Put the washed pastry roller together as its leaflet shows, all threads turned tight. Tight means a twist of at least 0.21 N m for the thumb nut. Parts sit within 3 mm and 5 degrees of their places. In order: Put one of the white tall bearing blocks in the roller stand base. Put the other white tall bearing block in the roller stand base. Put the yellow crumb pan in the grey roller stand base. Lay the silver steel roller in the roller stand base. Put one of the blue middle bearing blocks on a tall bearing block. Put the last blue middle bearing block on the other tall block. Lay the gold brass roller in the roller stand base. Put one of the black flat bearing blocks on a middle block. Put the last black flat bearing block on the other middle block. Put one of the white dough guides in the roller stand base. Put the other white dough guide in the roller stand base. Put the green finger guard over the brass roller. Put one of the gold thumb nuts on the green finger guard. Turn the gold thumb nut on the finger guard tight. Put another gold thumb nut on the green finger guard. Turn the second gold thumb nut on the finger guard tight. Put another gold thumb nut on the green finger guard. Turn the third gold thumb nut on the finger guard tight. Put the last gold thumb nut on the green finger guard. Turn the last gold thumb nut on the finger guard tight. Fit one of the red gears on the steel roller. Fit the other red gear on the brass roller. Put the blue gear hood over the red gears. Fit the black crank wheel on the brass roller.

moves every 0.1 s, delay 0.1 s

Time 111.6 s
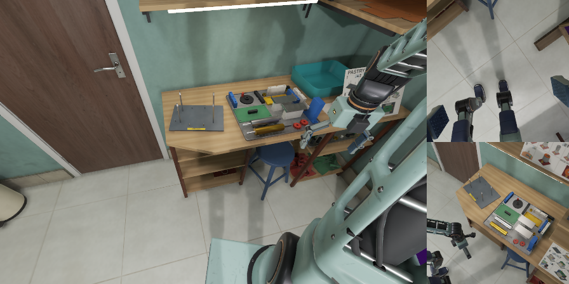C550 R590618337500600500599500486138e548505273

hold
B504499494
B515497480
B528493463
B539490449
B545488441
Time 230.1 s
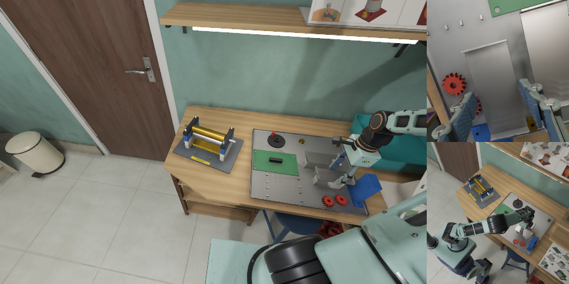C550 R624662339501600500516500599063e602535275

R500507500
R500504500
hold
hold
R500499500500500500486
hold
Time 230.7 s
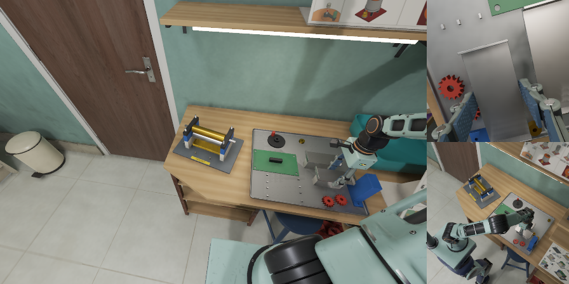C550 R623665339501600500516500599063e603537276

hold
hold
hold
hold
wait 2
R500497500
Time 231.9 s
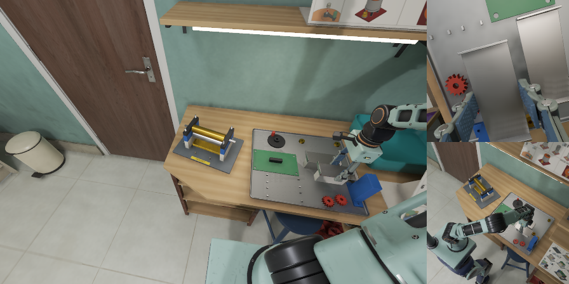C550 R621655340501600500518500598059e600533274

R473460522500502500500
R466466528500502500500
R460474533500502500500
R458482535500502500500
R456489535500503500500
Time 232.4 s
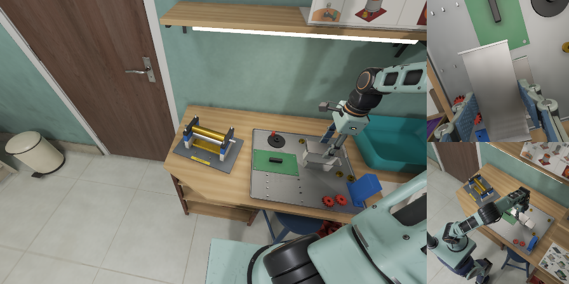C550 R604636355501600500522500597059e589524278

R455492536500503500500
R454496536500502501500
R453499536501502501500e490510529
R453502535501502500500
R453503535501503500500
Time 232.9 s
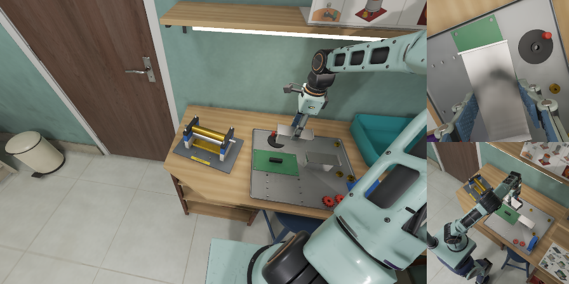C550 R578634375501600499527500596059e581527293

R453506534501503500500
R452507534501502501500
R452508534501502501500
R453509533501503500500
R453511531501503500500
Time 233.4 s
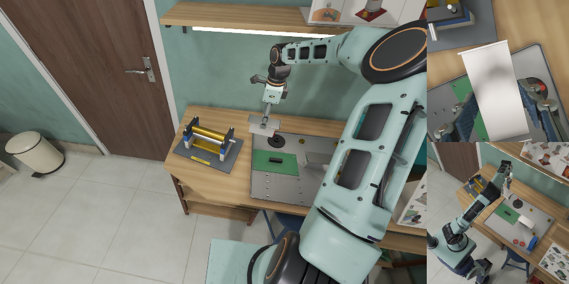C550 R552638393501600499532500595059e571535312

R451512531501502500500e474526531
R456512527501502500500
R459512523501502501500
R466510518
R472508515501501500500
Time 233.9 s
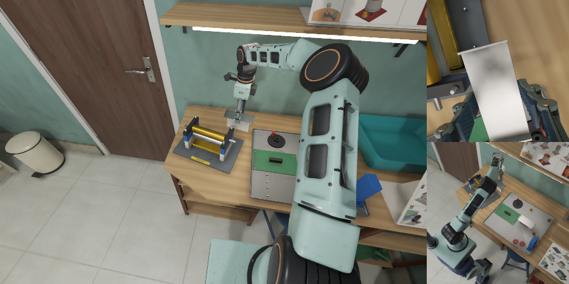C550 R527645408500600499536500593059e555549328

R478506511501502500500
R483505508
R486505506
R487504505
R487504504500501500500
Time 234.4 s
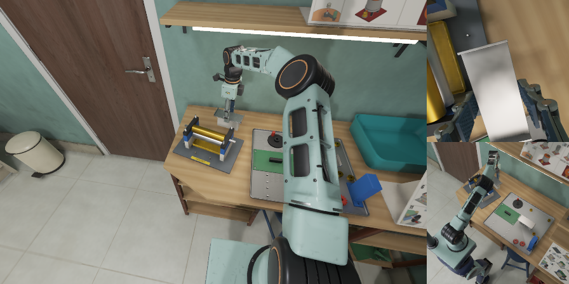C550 R517649413501600500538500593059e546556333

R487504504
R487505503
R487504502
R487504501500501500500
R487504500
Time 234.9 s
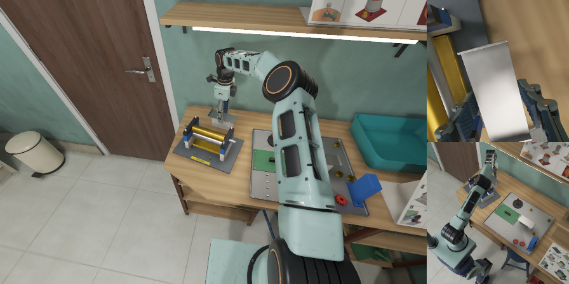C550 R510651415501600500539500592059e540560335

R487505499
R488504497
R490504494500501500500
R491503493
R492503491
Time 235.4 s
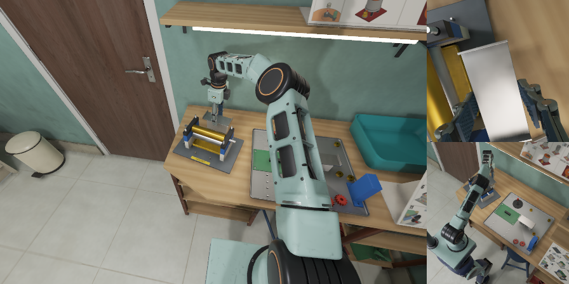C550 R503654413501600500540500591059e537562336

R494502491
R497501493
R498500496
hold
hold
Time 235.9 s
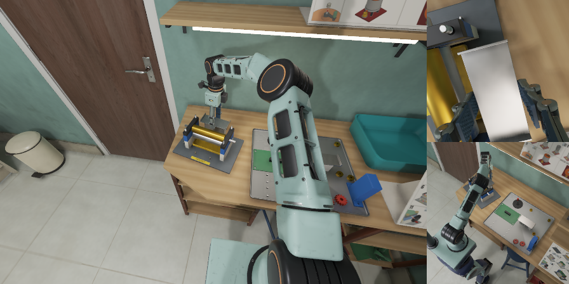C550 R501656410501600500540500591059e537559335

hold
R500501499500501500500
R500503499
R500505498
R500506498
R500506499
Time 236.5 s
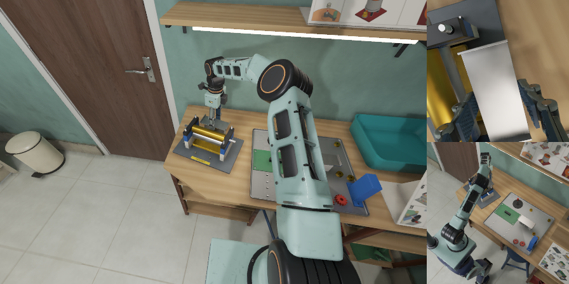C550 R501658409501600499541500591059e537559335

R500505500
R499503500
R500502499
hold
hold
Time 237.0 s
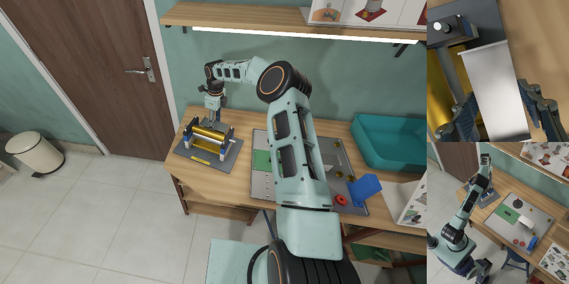C550 R501660409501600500541500591059e537560335

R500499500
hold
hold
R500500500
R500502500
R500504500
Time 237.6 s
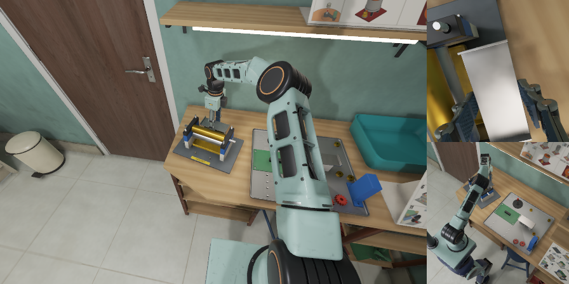C550 R501660409501600500541500591059e537561336

R500505500
R500504500
R500502500
R500501500
hold
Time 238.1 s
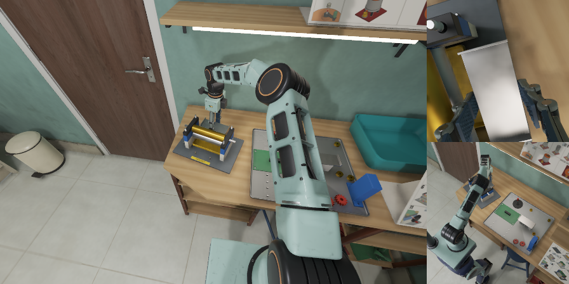C550 R501663409501600499541500591059e537562336

hold
R500500500500500500510
R500500500500500500505
hold
hold
R500499500e503501500
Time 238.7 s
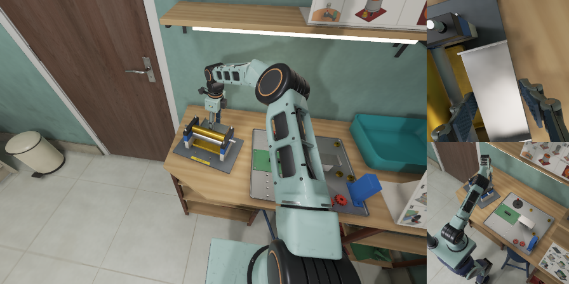C550 R501663409501600500541500591064e537562336

R500496500e503500500
R501489499
R502479499
R507469497500499500500
R515464494
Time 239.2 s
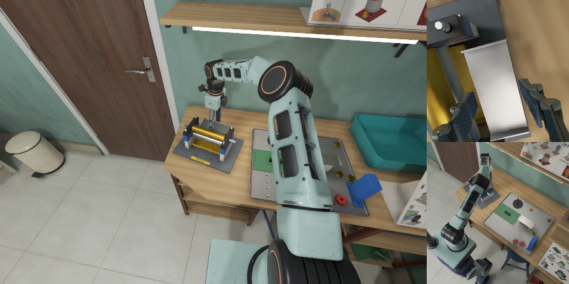C550 R501658409501600500541500591064e538560335

R525463489500498500500
R536467484500497500500
R545475482499497500500
R552481480499497500500e535476477
R553486478499497500500e536479475
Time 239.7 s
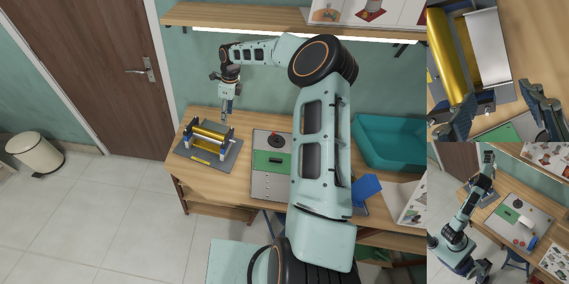C550 R517640403501600501537499593064e550543326

R554489477499497500500
R553492478499497500500
R555494478499497500500
R555496478499497500500
R555497477499497499500
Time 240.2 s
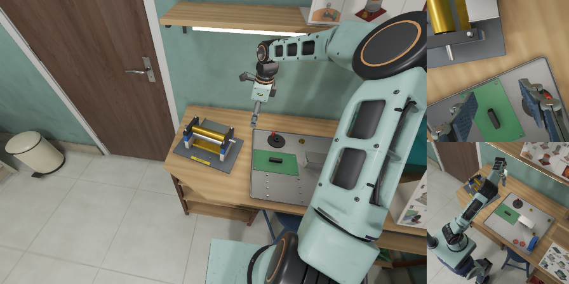C550 R546634391501600500532499595064e567532311

R554498478500497499500e524493476
R555500478500497500500
R556502477499497500500
R554504478499497500500
R553506479500497500500
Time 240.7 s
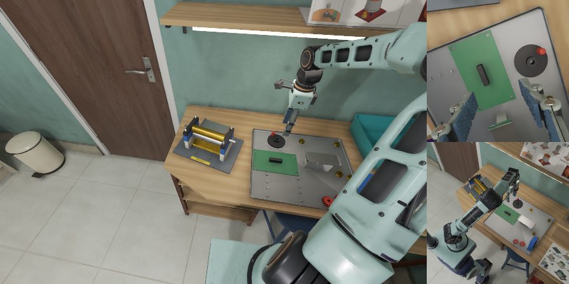C550 R577634378501600500526500597064e581529297

R555508478500497500500
R554512478500497499500
R551516479500497499500e522512485
R546520481500497499500e522515488
R539523485500498500500
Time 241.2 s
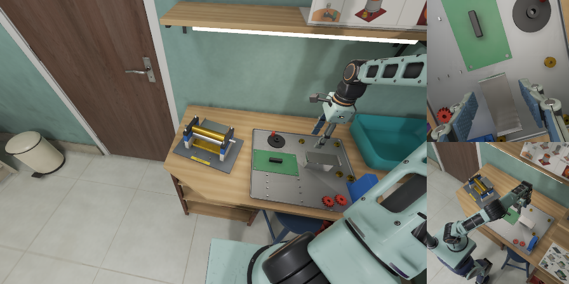C550 R607639366501600500520500598064e593532287

R526521490500498500500
R516517494
R507509498
R502504499500500499500
hold
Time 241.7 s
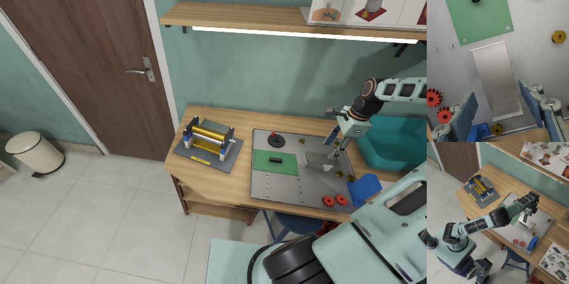C550 R620649361500600500517500599064e599538285

hold
hold
R500503500
R500508500
R500515501
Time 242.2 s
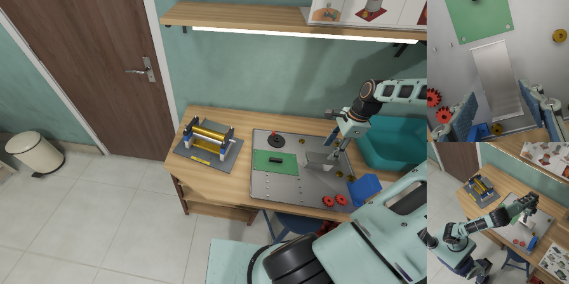C550 R620650361501600500517500599064e599538286

R500520501
R500522501
R500520500
R500518500
R500514500
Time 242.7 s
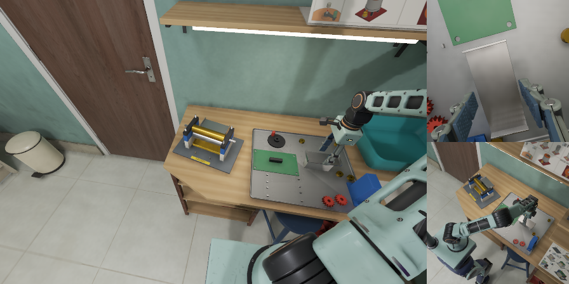C550 R620661361501600500517500599064e601543289

R500510500
R500505500
R500502500
hold
R500500500500500500485
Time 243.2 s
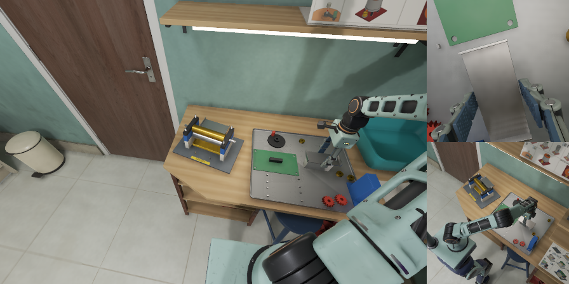C550 R620665361501600500517500599064e602545290

hold
hold
hold
hold
hold
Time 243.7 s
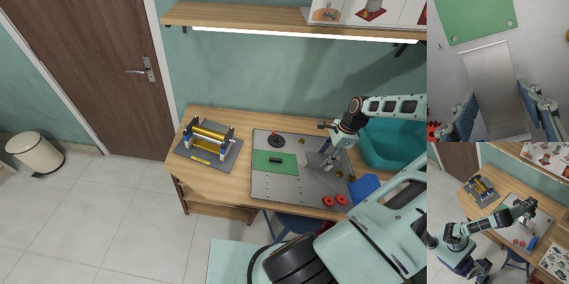C550 R620665361501600500517500599059e602545290

R499497500
R498492500
R492482499
R484474498500501500500
R472466497500502500500
R462463497499502500500e481471491
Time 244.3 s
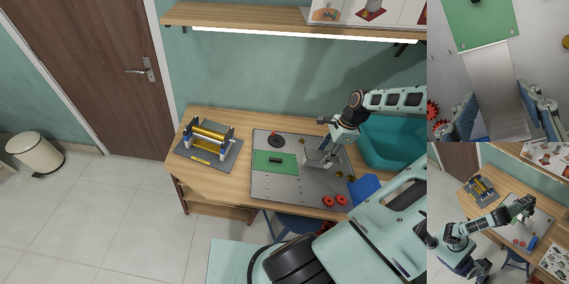C550 R615656360501600500518499598059e599540288

R455465496499502500500
R451468496499502501500
R448470496500502501500
R448471496500502500500
R448473496499503500500
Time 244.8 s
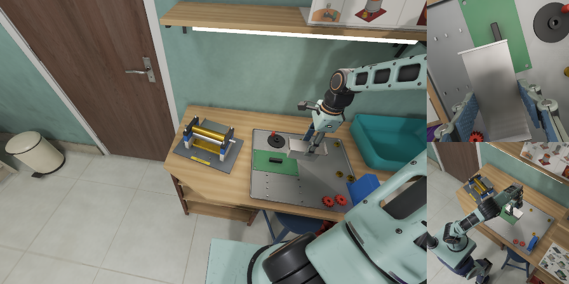C550 R589639358501600501522499598059e586524283

R447475497499503501500
R445476498499502501500
R445477498500502501500
R444479499500503501500e477489498
R445481499e479493500
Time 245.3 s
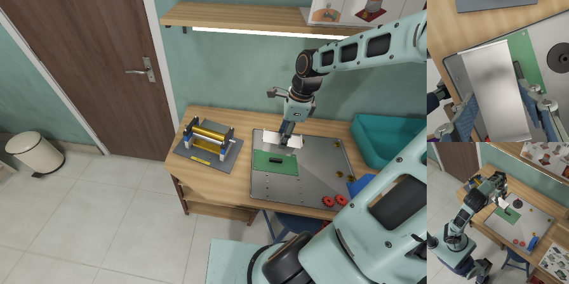C550 R559625357501600500527499596059e569513281

R444484500499502500500e479494504
R442486501500503500500e480496507
R443490503
R443493504500502501500
R443498506500503501500
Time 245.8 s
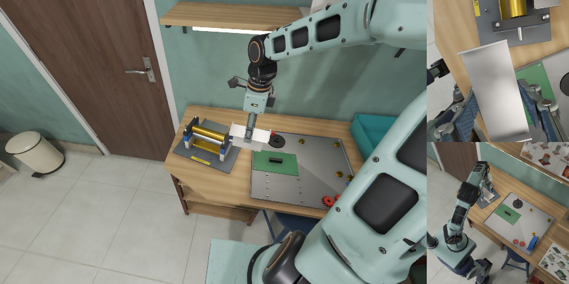C550 R528618358502600500531500595059e558510283

R443504507500503501500
R446511509500502501500
R449518512501502501500
R455528516501502501500
R461536518501502501500
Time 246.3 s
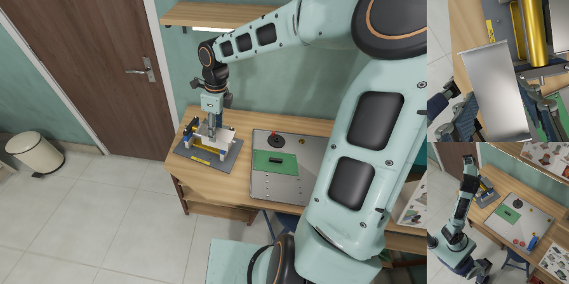C550 R498624363501600499536500593059e548516299

R472543519501502501500e486530538
R481547519501503501500
R489546518
R494540516501502501500
R499528511
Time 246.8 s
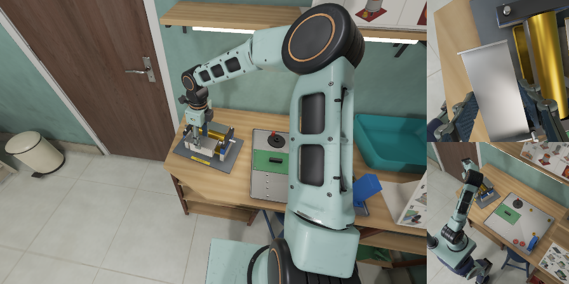C550 R485649372501600499540500592059e539532319

R501516507
R501507504
hold
hold
hold
hold
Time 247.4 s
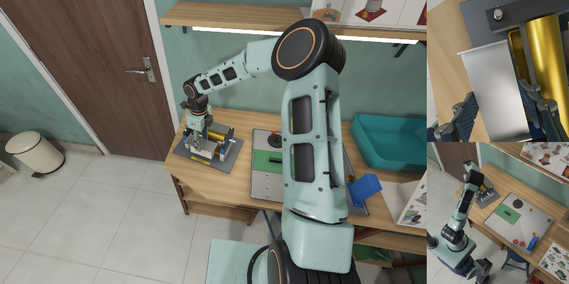C550 R485655375501600500541500591059e537538323

R501500500
R501502500
R501505500
R500507500500501500500
R500506500
R500505500
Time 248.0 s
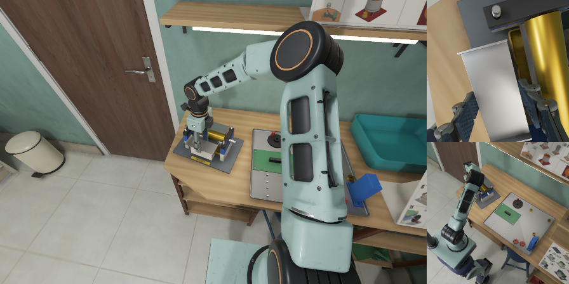C550 R485658375501600500541500591059e537539324

R501503500
R501502500
hold
hold
hold
R500501500
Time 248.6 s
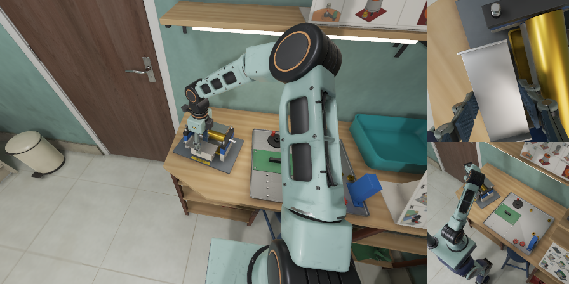C550 R485660375500600500541500591059e537540325

R500502500
R500504500
R500505499
R500505499
R500503500
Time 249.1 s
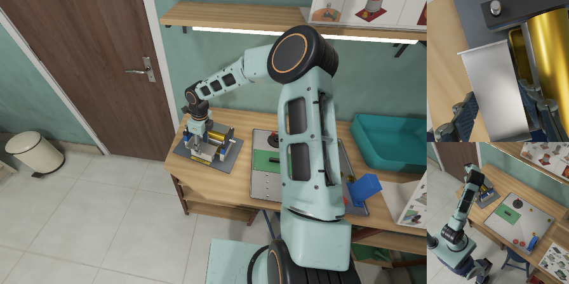C550 R485662375501600500542500591059e537541325

R500501500
hold
hold
R500500500500500500510
R500500500500500500505
hold
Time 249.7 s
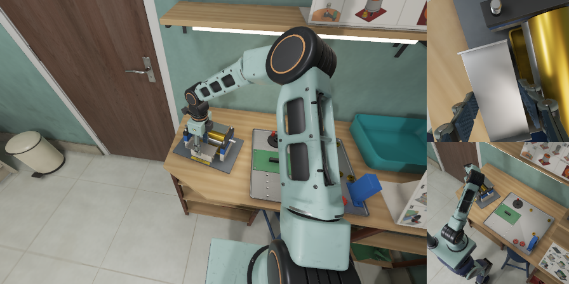C550 R485663375501600500542499591063e536541326

hold
R500499500
R500496500
R500489500
R501481500
R504471499500499500500
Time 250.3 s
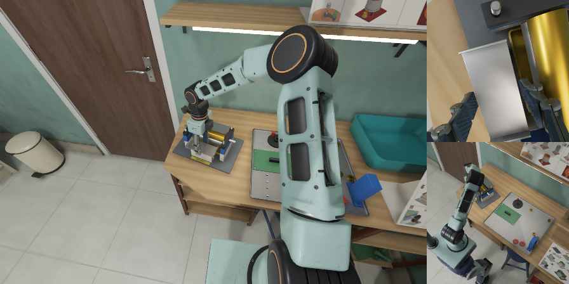C550 R485661375501600500542500591064e537540325

R509463499500498500500e512483486
R518461498499497500472e518482484
R530466498499497500500e522481481
R541474497500497500500e525482479
R549484496499496500500e528485480
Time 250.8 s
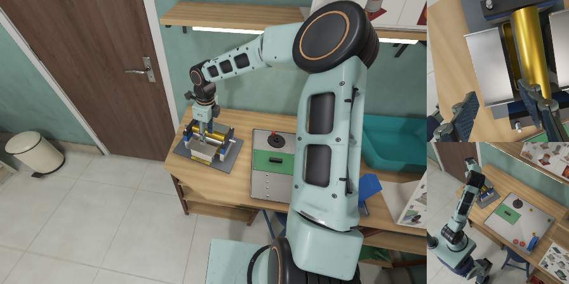C550 R493642375500600500538500592055e544530316

R553492496499496500500e528489482
R555499496499496499500e528493483
R554504495500496499500
R554507496500496500500
R554511496499496500500
